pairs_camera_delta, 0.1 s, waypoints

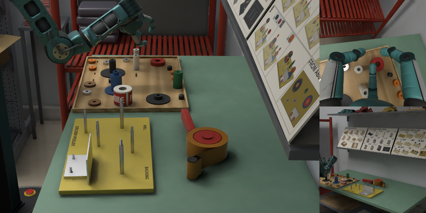R -58 -268 1841, 42 34 84, 79 31 -52, 40, tips 0 -28 153, 24 14 152, -25 14 153. Base. Camera 688, 1 -90 -44

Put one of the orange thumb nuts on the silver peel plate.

position x=-8 y=+4 z=+1 rotation rx=-2.4 ry=-3.8 rz=-12.7 thumb thumb_x=+0 thumb_y=+1 thumb_z=+0 index index_x=+0 index_y=+0 index_z=+0 middle middle_x=+0 middle_y=+0 middle_z=+0 | base forward=+0 left=+0 turn_left=+0.0
